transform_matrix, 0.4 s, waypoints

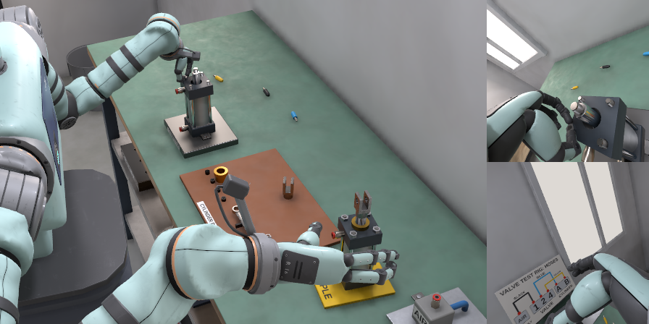R 410 -419 491, 72 57 -39, 63 -77 4, 81, tips 13 -10 103, 18 89 104, 3 90 105. L 359 534 166, 0 0 -100, -42 -91 0, 3, tips 13 -27 91, 18 -49 93, 6 -37 60. Base. Camera 161 -938 1066, 18 76 -62, 97 -25 -3
right matrix: 0.277 0.632 0.724 0.410 0.274 -0.774 0.571 -0.419 0.921 0.040 -0.388 0.491; gripper: 0.081; thumb: 0.013 -0.010 0.103; index: 0.018 0.089 0.104; middle: 0.003 0.090 0.105
left matrix: 0.907 -0.421 -0.001 0.359 -0.421 -0.907 -0.001 0.534 -0.001 0.001 -1.000 0.166; gripper: 0.003; thumb: 0.013 -0.027 0.091; index: 0.018 -0.049 0.093; middle: 0.006 -0.037 0.060
base: 0.000 0.000 0.000

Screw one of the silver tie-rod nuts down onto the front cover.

right matrix: 0.277 0.632 0.724 0.411 0.275 -0.774 0.570 -0.419 0.921 0.041 -0.388 0.491
left matrix: 0.907 -0.422 -0.002 0.359 -0.422 -0.907 -0.002 0.534 -0.001 0.002 -1.000 0.165; gripper: 0.000; thumb: 0.011 -0.034 0.088; index: 0.020 -0.042 0.089
